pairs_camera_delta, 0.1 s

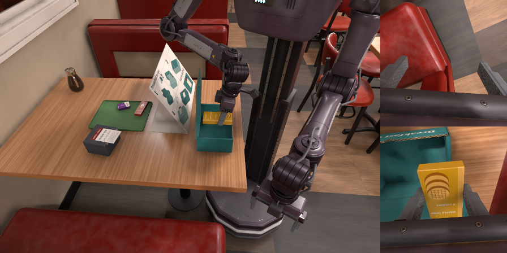R 122 -38 957, -17 71 69, -11 68 -73, 57. L 237 256 687, 4 72 69, 81 38 -44, 110. Base. Camera 835, -4 -72 -69

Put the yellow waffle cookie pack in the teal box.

R: position x=-4 y=+3 z=+54 rotation rx=+1.0 ry=-0.4 rz=+0.3 grip=-6 | L: position x=+0 y=+0 z=+0 | base forward=+0 left=+0 turn_left=+0.0
